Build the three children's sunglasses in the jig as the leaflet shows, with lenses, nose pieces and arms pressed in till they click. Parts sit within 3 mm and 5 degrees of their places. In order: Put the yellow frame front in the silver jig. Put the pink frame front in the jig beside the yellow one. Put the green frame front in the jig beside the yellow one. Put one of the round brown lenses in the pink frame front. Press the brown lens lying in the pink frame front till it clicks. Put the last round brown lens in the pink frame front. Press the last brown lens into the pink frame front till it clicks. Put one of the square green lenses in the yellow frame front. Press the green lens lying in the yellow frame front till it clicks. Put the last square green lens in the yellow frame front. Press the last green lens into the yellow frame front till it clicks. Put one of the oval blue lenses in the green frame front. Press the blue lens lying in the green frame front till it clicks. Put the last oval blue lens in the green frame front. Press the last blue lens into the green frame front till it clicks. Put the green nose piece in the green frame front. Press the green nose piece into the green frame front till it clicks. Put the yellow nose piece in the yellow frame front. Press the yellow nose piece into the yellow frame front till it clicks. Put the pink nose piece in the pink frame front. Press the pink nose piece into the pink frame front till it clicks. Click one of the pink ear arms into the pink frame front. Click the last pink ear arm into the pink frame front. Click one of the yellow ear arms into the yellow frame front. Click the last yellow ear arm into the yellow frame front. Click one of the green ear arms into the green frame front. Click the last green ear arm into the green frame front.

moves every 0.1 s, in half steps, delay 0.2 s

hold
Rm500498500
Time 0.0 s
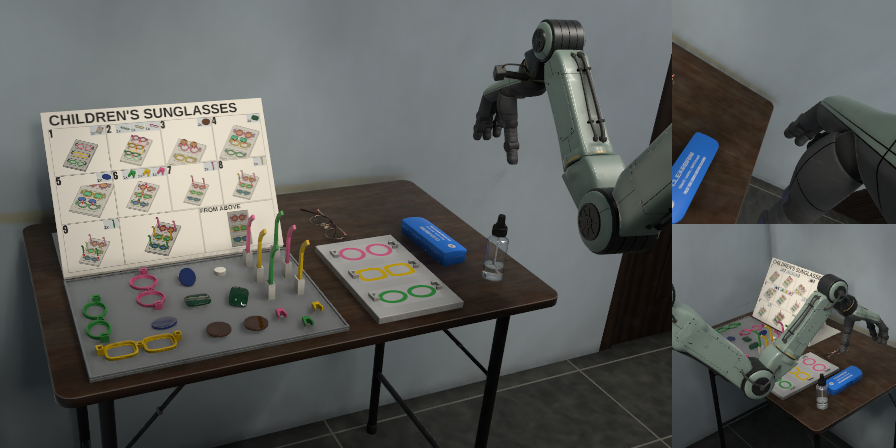C525 R588626612500600500473500596115t519487648i527625649m505626650r484626645e616621518

Ri497500500m500477498r500488501
Ri495500500m501448482r500451492
Ri493500499m502436455r502430465
Rm502453450r503440438
Rm502480464r504472445
hold
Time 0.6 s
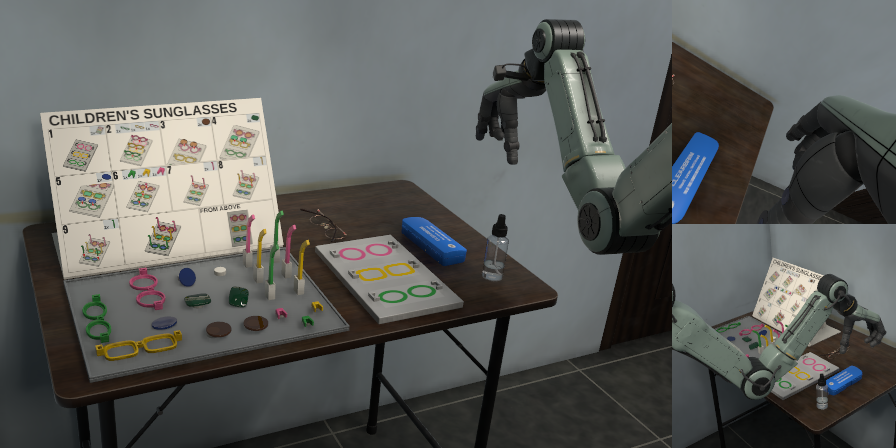C525 R588626612500600500473500596083t519487647i521622650m507558609r485554611e616621518

Rm500498492r500500491
Rm500499494
Rm500500496 B500500502
B500500507
B500500515
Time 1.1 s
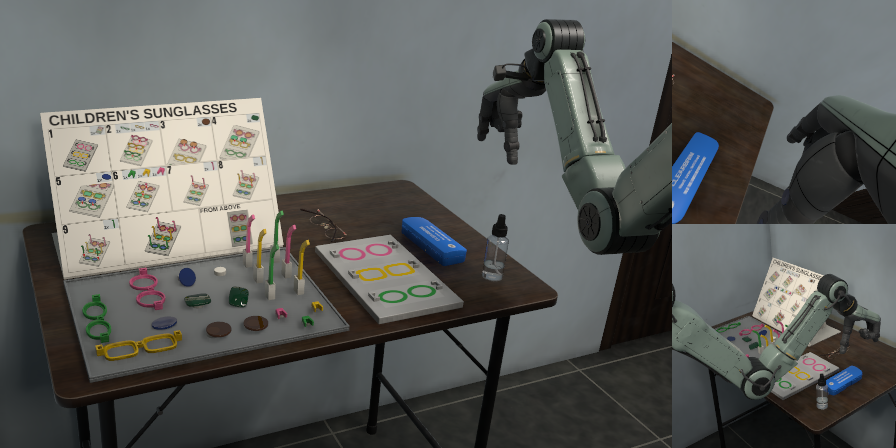C525 R588626612500600500473500596080t520487647i520621650m508552590r487548580e616621518

B500500522
R498500500 B500500529
B500500535
R498500500 B500500541
B500500546
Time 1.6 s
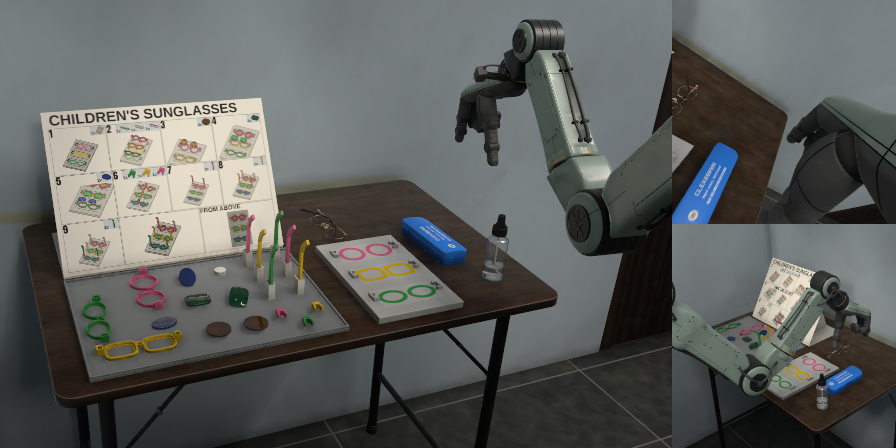C525 R574626608500600500466500594081t520487647i520621650m508553590r487548580e611621517

R498500498 B500500551
B500500556
B500500560
B500500563
R498500500 B500500565
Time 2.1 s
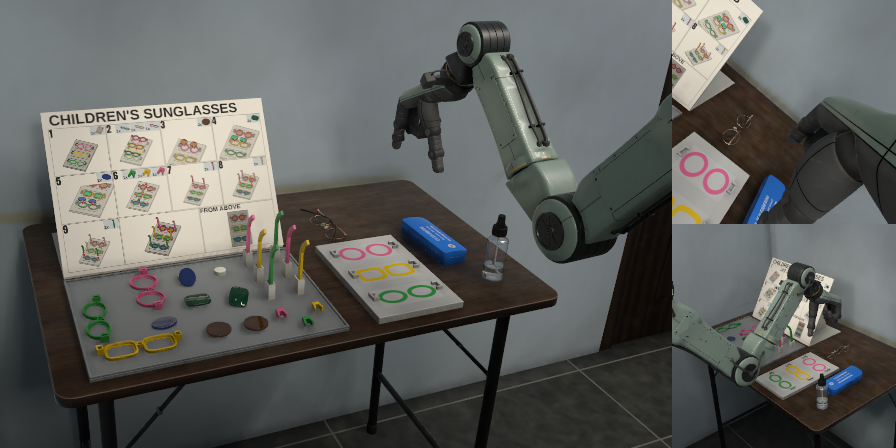C525 R539626590500600500446500584081t520487647i520621650m508553590r487548580e594621509

B500500566
B500500567
B500500567
B500500566
B500500565
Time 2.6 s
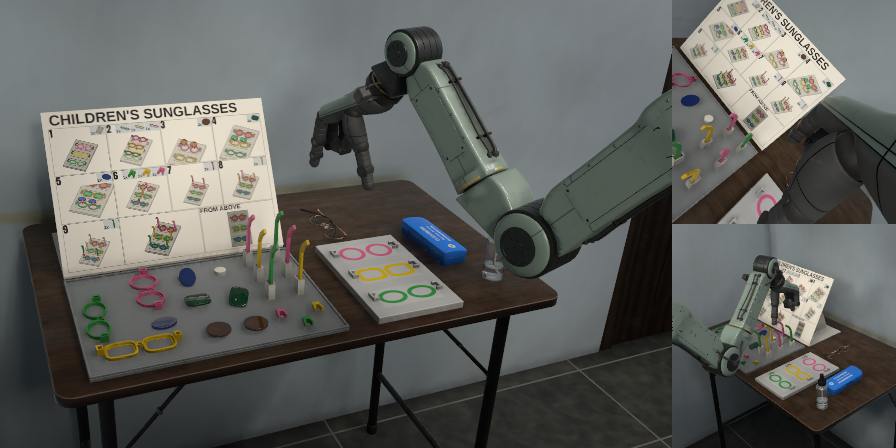C525 R504626561500600500427500568081t520487647i520621650m508553590r487548580e578621496

B500500563
B500500560
R502498500 B500500555
B500500551
B500500546
